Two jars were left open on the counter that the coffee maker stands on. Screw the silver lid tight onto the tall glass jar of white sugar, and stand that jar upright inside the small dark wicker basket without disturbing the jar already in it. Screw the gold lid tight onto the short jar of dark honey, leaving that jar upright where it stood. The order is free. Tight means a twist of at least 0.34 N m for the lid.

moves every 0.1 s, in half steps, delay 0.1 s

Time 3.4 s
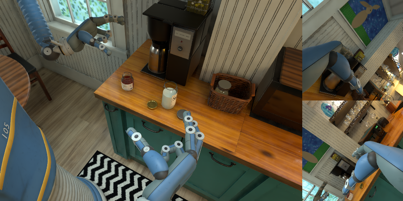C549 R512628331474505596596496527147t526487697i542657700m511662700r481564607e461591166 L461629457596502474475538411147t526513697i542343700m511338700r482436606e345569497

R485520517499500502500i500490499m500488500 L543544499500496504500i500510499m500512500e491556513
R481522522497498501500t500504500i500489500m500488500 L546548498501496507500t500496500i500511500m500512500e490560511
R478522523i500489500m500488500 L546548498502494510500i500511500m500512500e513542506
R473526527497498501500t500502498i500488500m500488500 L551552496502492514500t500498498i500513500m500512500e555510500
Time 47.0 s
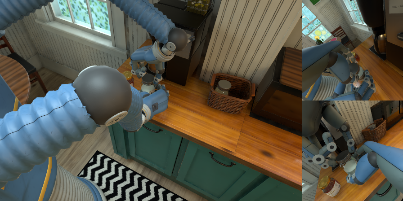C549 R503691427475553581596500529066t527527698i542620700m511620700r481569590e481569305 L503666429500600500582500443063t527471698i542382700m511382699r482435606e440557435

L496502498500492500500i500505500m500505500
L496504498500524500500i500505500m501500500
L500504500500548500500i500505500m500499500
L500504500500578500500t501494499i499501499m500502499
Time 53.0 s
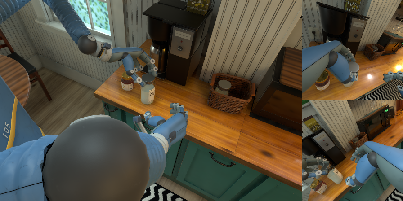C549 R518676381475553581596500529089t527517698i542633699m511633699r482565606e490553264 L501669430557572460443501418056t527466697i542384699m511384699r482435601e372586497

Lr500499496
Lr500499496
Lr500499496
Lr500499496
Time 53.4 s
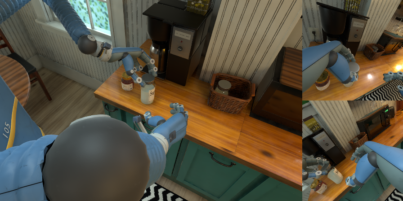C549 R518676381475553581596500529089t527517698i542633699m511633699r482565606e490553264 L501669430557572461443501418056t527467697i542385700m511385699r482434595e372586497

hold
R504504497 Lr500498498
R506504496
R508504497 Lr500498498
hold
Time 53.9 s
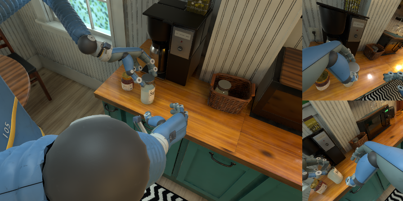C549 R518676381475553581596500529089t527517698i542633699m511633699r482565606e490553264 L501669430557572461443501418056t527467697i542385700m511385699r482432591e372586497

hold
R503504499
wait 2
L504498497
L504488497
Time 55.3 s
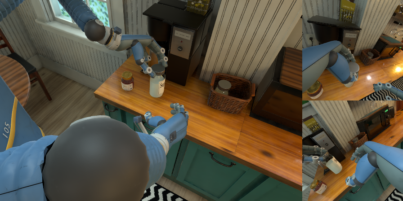C549 R518676381475553581596500529089t527517698i542633699m511633699r482565606e490554264 L515650427557573461444499417055t526467697i542385700m511386699r482431590e382574492

L621440470501492498500
L622442473503490499500e584466446
L625444472503490499500
L627446473504490497500t504471494
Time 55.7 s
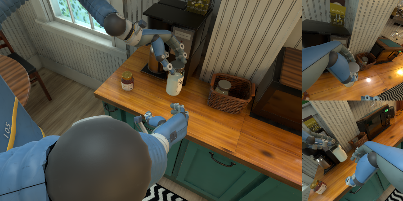C549 R518676381475553581596500529089t527517698i542633699m511633699r482565606e490553264 L536640422558573464448498415055t526467697i542385700m511386699r482431590e400565482

L628450476502490496500
L629454478502490496500
L629458483502488496500e575498432
L630462485502488496500
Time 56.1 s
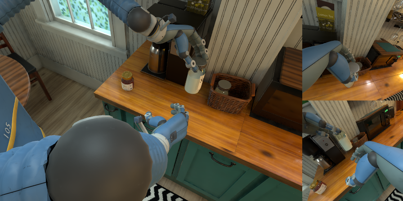C549 R519676381475553581596500529089t527517698i542633699m511633699r482565606e490553265 L558632417558574467452498412055t526467698i541385700m511386699r482431590e416561469

L631468493502488496500
L634476499503490495500
L634486508503490495500
L633494514503490495500
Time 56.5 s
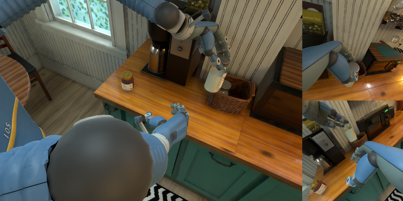C549 R519676381475553581596500529089t527517698i542633699m511633699r482565606e490553265 L580627416559575470457498410055t526467698i541385700m511386699r482431590e431562453

L625500519503490495500
L613502520504492493500
L601504521504492491500
L587506518
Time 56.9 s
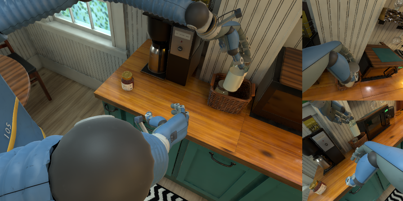C549 R519676381475553581596500529089t527517698i542633699m511633699r482565606e490553265 L603627418559576471459497409055t526467698i541385700m511386699r482431590e445570435

L573510515
L547514509
L526514506
L509508504
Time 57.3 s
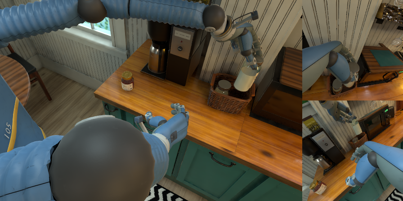C549 R519676381475553581596500529089t527517698i542633699m511633699r482565606e490553265 L616629420560575472460497408055t526467698i541386700m511386699r482431590e453580418

hold
hold
hold
hold
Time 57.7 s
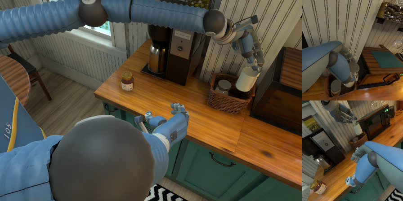C549 R519676382475553581596500529089t527517698i542633699m511633699r482565606e490553265 L617631421562574474462500408055t526467698i541386700m511386699r482431590e453582417

L500498496500498500500
L499498497
hold
hold
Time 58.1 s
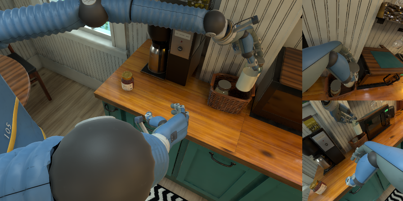C549 R519676381475553581596500529089t527517698i542633699m511633699r482565606e490553265 L617631421562574475463500407055t526467698i541386700m511386699r482431590e454582416

hold
hold
L495494497
hold
hold
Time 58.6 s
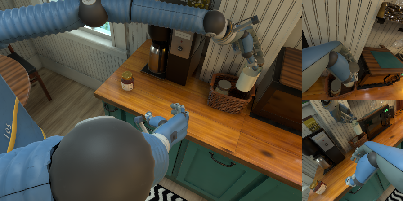C549 R519676381475553581596500529089t527517698i542633699m511633699r482565606e490553265 L617631421562574475463500407055t526467698i541386700m511386699r482431590e453582416

hold
Lt505471494
hold
hold
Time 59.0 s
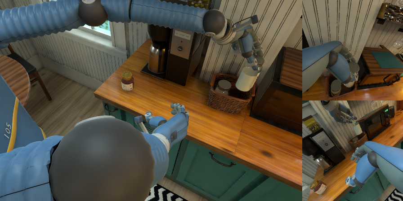C549 R519676381475553581596500529089t527517698i542633699m511633699r482565606e490553265 L617630421562574475463500407055t527467698i542385700m511386699r482431590e453581417

L500504491504500500500
L502514487509502500500
L502532487509500500500
L502548492
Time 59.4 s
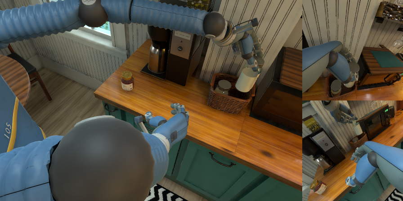C549 R519676381475553581596500529089t527517698i542633699m511633699r482565606e490553265 L617632420562575477462502407055t527467698i542385700m511387699r482431590e454582416

L499562497
L498570499
L496576498
L497578496
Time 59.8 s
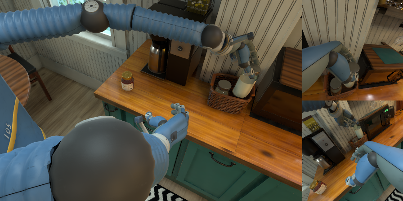C549 R519676381475553581596500529089t527517698i542633699m511633699r482565606e490553265 L617643420562575478463504407055t528467698i541385700m511387699r482431590e454586415

L499578497
L499578497t502471494i499516496m499514496
L499570497
L496562498
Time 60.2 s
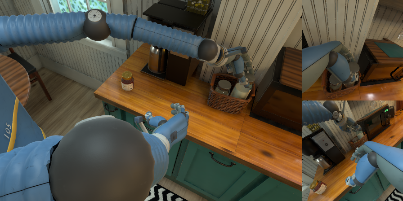C549 R519676381475553581596500529089t527517698i542633699m511633699r482565606e490553265 L617657420562575478462504407055t527467698i542386700m511387699r482431590e455594414

L497550496
L497540496
L499526497
L498518499
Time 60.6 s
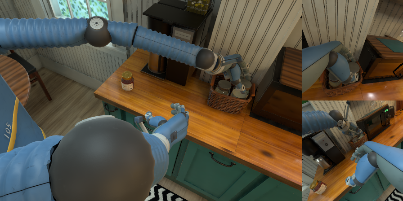C549 R519676381475553581596500529089t527517698i542633699m511633699r482565606e490553265 L617666420562575478463504407055t527468698i542386699m511387699r482431590e455600413

hold
hold
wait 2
L500504496t502477496i499511498m500510497
Lt501492499i499504499m500503499
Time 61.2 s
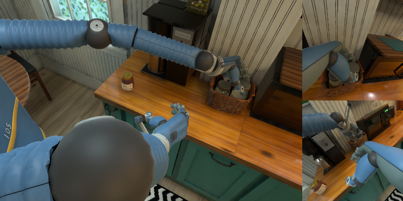C549 R519676381475553581596500529089t527517698i542633699m511633699r482565606e490553265 L617668420562575478463504407055t527468698i542386699m511387699r482431590e455601412

Lt500501500i500499500m500499500
Lt500502500i500498500m500498500
Lt500503500i500497500m500497500
Lt500503500i500496500m500496500
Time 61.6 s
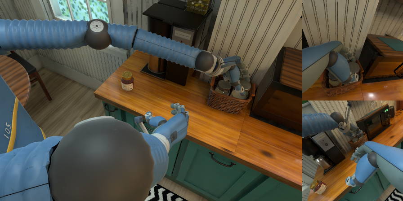C549 R519676381475553581596500529089t527517698i542633699m511633699r482565606e490553265 L617668420563575478463504407059t527470698i542384700m511386699r482431590e455602412

Lt499506500i499492500m500491500r500503507
L501498498t499504500r500502508
Lt500501500i500496500r500502508
Lt500499500m500499500r500501509
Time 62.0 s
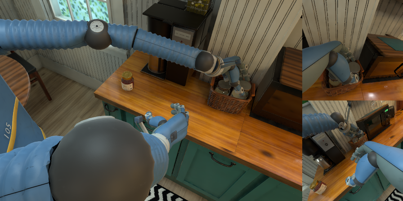C549 R519676381475553581596500529089t527517698i542633699m511633699r482565606e490553265 L617668420562575478463504407072t527475698i542377700m511377699r482434595e455602412

L499498497t500501500i500498500m500498500r500502508
L495490497r500501506
L488478501
L473454505r500500501e478446581
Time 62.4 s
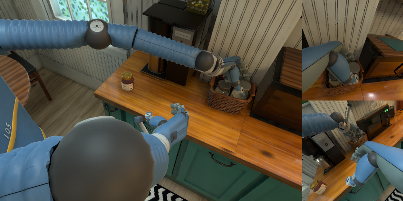C549 R519676381475553581596500529089t527517698i542633699m511633699r482565606e490553265 L617668420562575478463504407075t526476698i542375700m511375700r482435605e455601412

L455434505r500500501e468422602
L434426494
L418426480
L408436466
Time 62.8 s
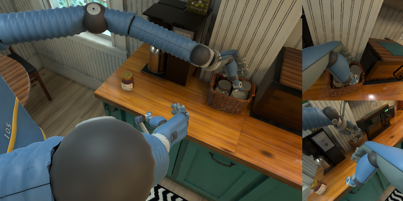C549 R519676382475553581596500529089t527517698i542633699m511633699r482565606e490554265 L611658421564574479464505407076t527476698i542374700m511374700r482435606e452590425

L407440459
L408448460
L416454463
L435466473499504506500
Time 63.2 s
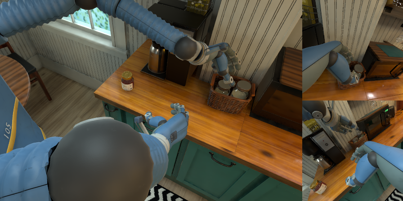C549 R519676381475552581596500529089t527517698i542633699m511633699r482565606e490554265 L595647416565573480464506407076t526476698i542374700m511374700r482435607e444574439

L457476479
L479490488e480488528
L493498492
hold
